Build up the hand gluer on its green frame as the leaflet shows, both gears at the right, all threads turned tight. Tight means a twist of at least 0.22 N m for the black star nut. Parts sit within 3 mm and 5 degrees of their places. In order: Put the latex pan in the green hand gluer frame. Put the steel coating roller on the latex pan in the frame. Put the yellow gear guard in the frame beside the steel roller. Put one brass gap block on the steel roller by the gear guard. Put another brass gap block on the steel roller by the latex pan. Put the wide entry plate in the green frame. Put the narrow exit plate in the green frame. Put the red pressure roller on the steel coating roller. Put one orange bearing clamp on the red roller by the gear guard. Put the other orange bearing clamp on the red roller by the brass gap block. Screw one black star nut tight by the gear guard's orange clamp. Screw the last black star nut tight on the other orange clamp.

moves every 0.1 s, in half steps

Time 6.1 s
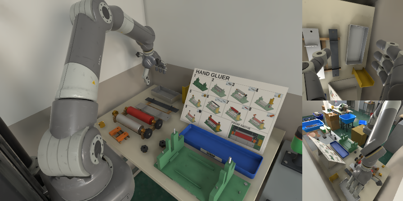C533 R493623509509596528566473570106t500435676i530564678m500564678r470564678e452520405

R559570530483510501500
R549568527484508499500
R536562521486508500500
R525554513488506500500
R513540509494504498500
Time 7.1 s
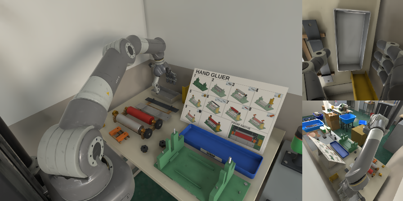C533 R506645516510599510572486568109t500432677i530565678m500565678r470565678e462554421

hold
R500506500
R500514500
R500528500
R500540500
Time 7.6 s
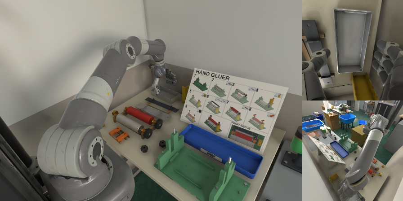C533 R506648516510599510572486568109t500432677i530565678m500565678r470565678e463555421

R500542500
R502536501
R502528501
R502520501
R500510500
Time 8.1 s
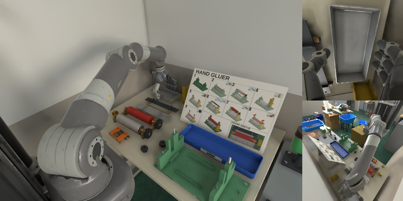C533 R506657516510599509572486568109t500432677i530565678m500565678r470565678e463561422

hold
hold
R500500500
Rt500504500i500498500m500498500r500498500
Rt500506500i500496500m500496500r500496500
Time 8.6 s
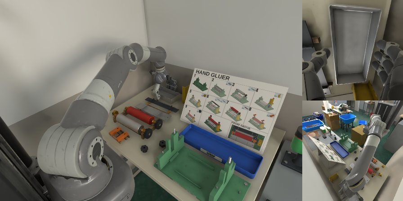C533 R506658516510599510572486568108t500433677i530565678m500565678r470565678e463561422

hold
Ri500496500m500496500r500496500
Ri500496500m500496500r500496500
Ri500496500m500496500r500496500
Rt500502500i500496500m500496500r500496500
Rt500503500i500496500m500496500r500496500
Rt500503500i500495500m500495500r500495500
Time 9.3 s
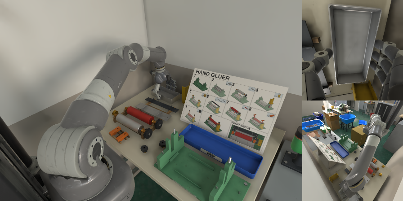C533 R506658516510599510572486568094t500439677i530557678m500557678r470557678e463561422

Rt500504500
Ri500501500m500501500r500501500
Rt500501500i500499500m500499500r500499500
Rt500512500i500493500m500493500r500493500
Rt500523498i500487499m500487499r500487499
R500498500t500528496i500484499m500484499r500485499
R500492500
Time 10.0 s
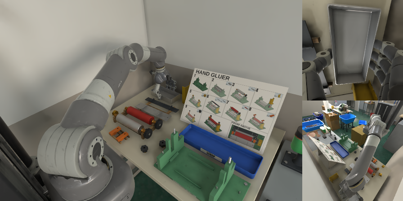C533 R506658516510599510572486568087t500443676i530554678m500554678r470553678e464561422

R500480500t500529496i500483499m500483499r500483499
R500462500
R499448497
R497430486503500499500
R496420473507500500500
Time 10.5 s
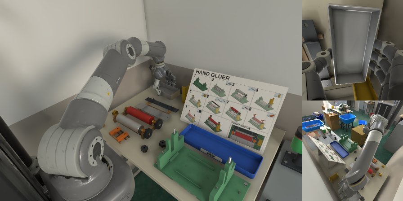C533 R506648515510599511572485567086t500443676i530553678m500553678r470553678e462552420

R494424458510500499500e470390465
R492442445510498499500
R489454439510498499500
R490460427511498498500
R490464415511498498500
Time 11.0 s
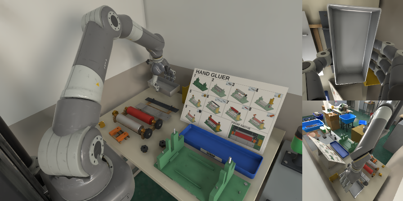C533 R504632501512597522571476566086t500443676i530553678m500553678r470553678e455522406

R495468407510498499500
R506470402507500500500
R515472398506500499500
R520472399502498497500
R527474398
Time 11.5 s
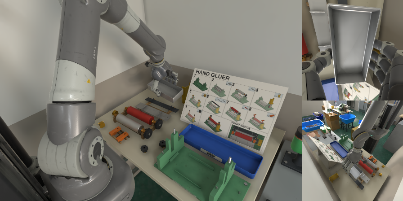C533 R506625474514594530569469565086t500443676i530553678m500553678r470553678e455501385

R527476401497500498500
R532478402495500497500
R532478402494500498500
R534478403492500497500
R534480403492500497500
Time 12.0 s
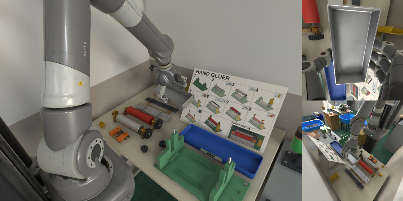C533 R513619450516595528568469566086t500443676i530553678m500553678r470553678e456491367

R532480402491500499500
R530480401488502500500
R528480400487502501500
R527480401489500502500
R523482401490500501500
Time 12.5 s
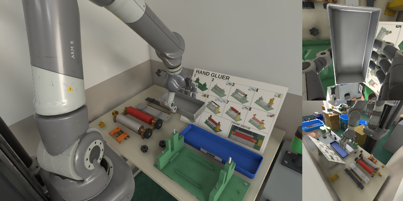C533 R522614419516597520568474569086t500443676i530553678m500553678r470553678e455486352

R520484399489500502500
R518486398491500504500
R518490398491500504500
R515498395
R509506397493500503500
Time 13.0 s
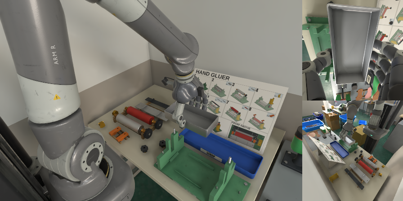C533 R526611394514598514568480571086t500443676i530553678m500553678r470553678e452483338

R505522399494500506500
R502536404
R500556422495500504500
R496574443
R497578467498500503500
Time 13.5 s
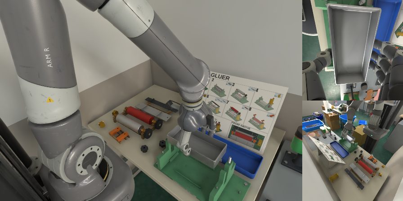C533 R526625368511599511568485572086t500443676i530553678m500553678r470553678e455484339

R498568485
R500548493e538516545
R499530497
R499514502
hold
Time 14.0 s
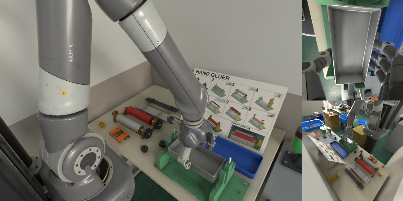C533 R526637366509599510568486572086t500443676i530553678m500553678r470553678e465487349

hold
hold
hold
R499506502
R499516502
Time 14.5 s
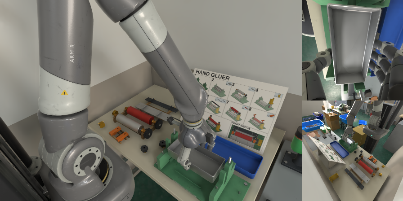C533 R525638366510599510568486572086t500443676i530553678m500553678r470553678e465487349

R501528503499498502500
R499536502
R500538500500500500500
R498536499
R498530499
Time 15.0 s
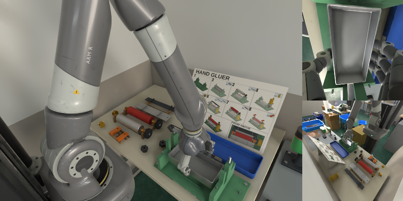C533 R525649367509599510568487572086t500443676i530553678m500553678r470553678e474491354

R500526500
R500520500
R500516500
R500514500
R498512499
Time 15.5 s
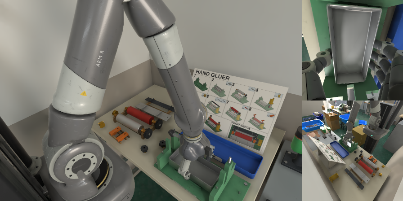C533 R526654367509599510568487572086t500443676i530553678m500553678r470553678e481494355

hold
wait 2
R500500500t500515499i500492499m500492499r500492499
Rt500499500i500499500m500499500r500499500
Rt500499500i500502500m500502500r500502500
Rt500498500i500503500m500503500r500503500
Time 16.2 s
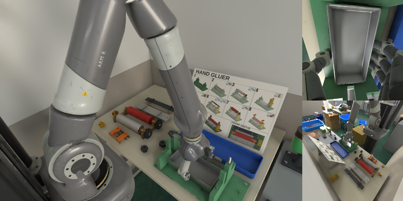C533 R526655367509599510568487572090t500441676i530554678m500554678r470554678e483495355

Rt500497500i500504500m500504500r500504500
Rt500494500i500508500m500508500r500508500
Rt500493500
Rt500495500
Rt500499500
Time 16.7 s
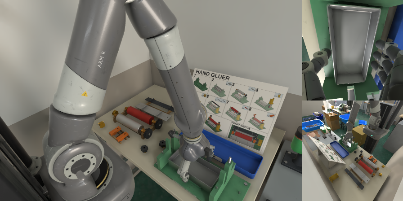C533 R526655367509599510568487572104t500435676i530562678m500562678r470562678e483495355

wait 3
R500494500
R498486499
R498472499
R499456497
R499440497
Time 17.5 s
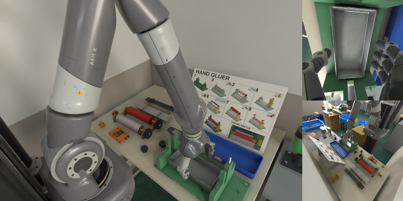C533 R525649366509599510568486572104t500435676i530563678m500563678r470562678e476491354

R503424499499500497500
R506412509500500496500
R504406519500500496500
R499420542499500494500
R487448572500500496500
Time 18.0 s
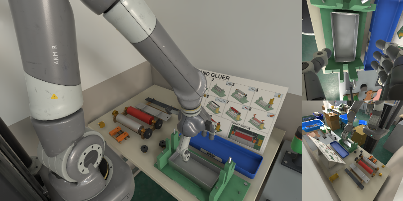C533 R526626371513598511567483572104t500435676i530563678m500563678r470562678e455484340

R476474594502500497500
R467492600
R455500597506498499500
R446500592507498500500
R439500584506498502500
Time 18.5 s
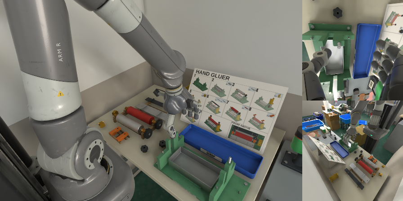C533 R516623397515598514567479572104t500435676i530563678m500563678r470562678e452484344

R434500581508498503500
R427500577507498504500
R423500572506498506500
R422500571506498506500
R423500569506498506500
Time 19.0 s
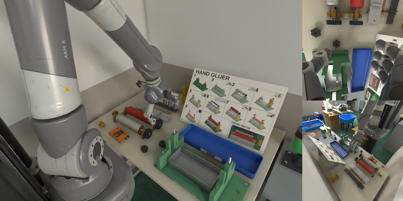C533 R496623418512598518566478572104t500435676i530563678m500563678r470562678e449484348

R421500568503498507500e480504528
R418500566501498506500
R414500564
R412500556501500503500
R407502545
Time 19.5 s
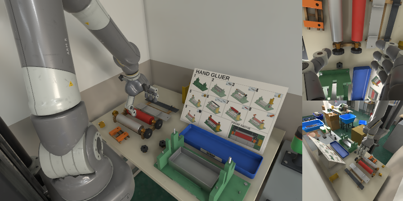C533 R473623436508598519567480572104t500435676i530563678m500563678r470562678e443486356

R401504536497498501500
R414524523493498500500
R439558511491500499500
R468576501492500497500
R489570498495498497500
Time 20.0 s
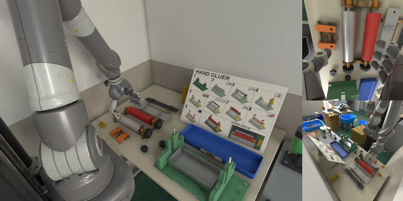C533 R453634441510599513566484573104t500435676i530563678m500563678r470562678e435491369

R499554494
R502538494499500502500
R503522495
hold
hold
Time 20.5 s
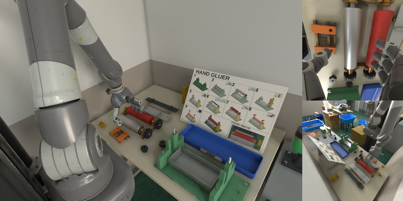C533 R453643440510599511566485574104t500435676i530563678m500563678r470562678e434495376

hold
R500500500
R500502500t500510500i500493500m500492500r500492500
Rt500513500i500489500m500488500r500489500
R500504500i500489500m500488500r500489500
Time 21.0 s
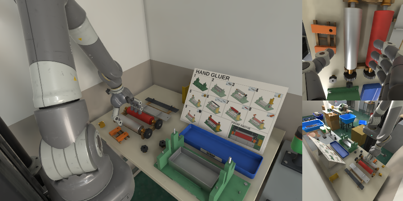C533 R453643440510599511566485574087t500444676i530555678m500554678r470555678e434495376

R500506500i500489500m500488500r500488500
R500508500t500504500i500488500m500488500r500488500
R501508498t500504500i500488500m500489500r500489500
R501508498t500510500i500495500m500495500r500495500
R501508498t500501500m500499500r500499500
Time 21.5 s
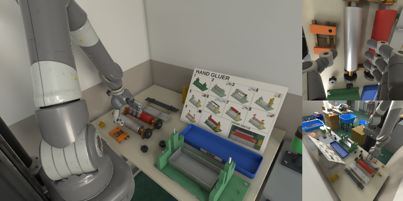C533 R453645440510599511566485574067t500450676i530541678m500541678r470541678e434496378

R500508500501500498500t500507499i500496499m500496499r500496499
R500508500t500503500i500497500m500498500r500498500
R500506500t500505500i500498500
R503506499t500504500i500498500m500498500r500498500
R503508499t500512498i500494499m500494499r500493499
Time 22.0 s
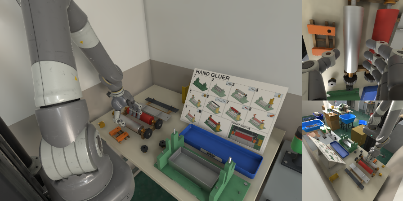C533 R454648440510599512566484574057t500457676i530538678m500538678r470538678e433497379

R501508498t500503500i500499500m500499500r500499500
R500508500t500499500i500502500m500502500r500502500
R500508500t500497500
R500508500t500498500i500502500
R500508500
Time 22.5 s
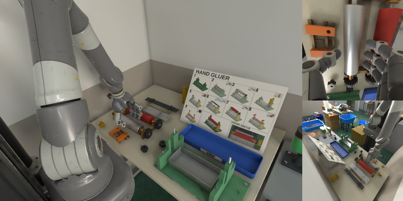C533 R454650440510599512566484574055t500459676i530539678m500538678r470539678e434498381

R502514501
R502522501
R502526501
R502522501
R503514499
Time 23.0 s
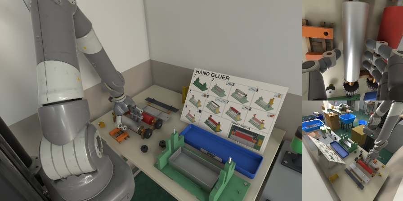C533 R454655440511599511566484574056t500459676i530539678m500539678r470539678e434501386

hold
R500500500
hold
hold
Rt500505500i500495500m500495500r500495500
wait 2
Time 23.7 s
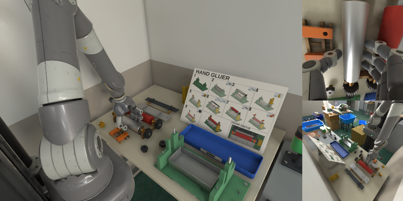C533 R454656440510599512566484574050t500462676i530536678m500535678r470536678e434501386

Rt500504500i500495500m500495500r500495500
Rt500504500i500495500r500495500
Rt500504500m500500501
Rt500505499i500498499m500498499r500498499
Rt500515496i500493498m500493498r500493498
Rt500524492i500488497m500487497r500488497
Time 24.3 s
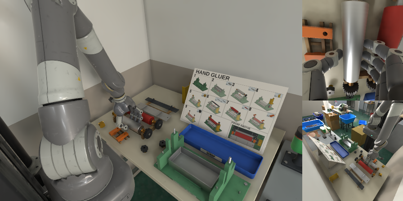C533 R454656440510599512566484574044t500465676i530532678m500533678r470533678e434501386

Rt500526491i500487497m500486497r500487497
R500496500t500526491i500485496m500485496r500485496
R500488500
R500474500
R502458501
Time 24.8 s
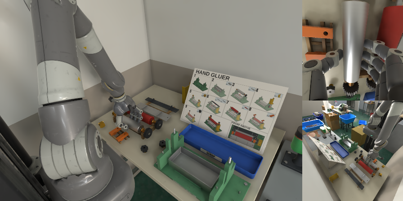C533 R454655440510599511566485574041t500467675i530532678m500532678r470532678e434500385

R509442501
R521426501503500502500
R540422500505500503500
R566430497507500504500
R585442493508500503500
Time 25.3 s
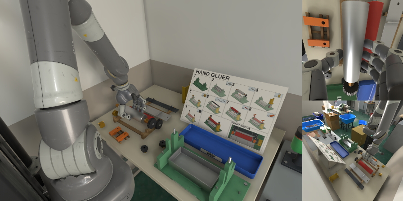C533 R460639441509599514566483573041t500467675i530532678m500532678r470532678e440492371

R596452490509500501500
R598462484508502498500
R598468480508502495500
R597470471506502494500
R594472460504502493500
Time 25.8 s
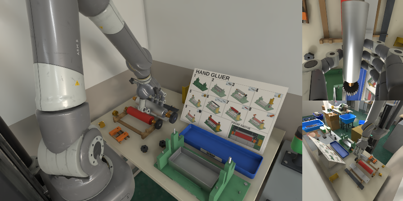C533 R489628436510597522566477571041t500467675i530532678m500532678r470532678e451488362

R591472451503502492500
R584472442500502493500
R577472435496502495500
R570472428493502496500
R562472421492502497500
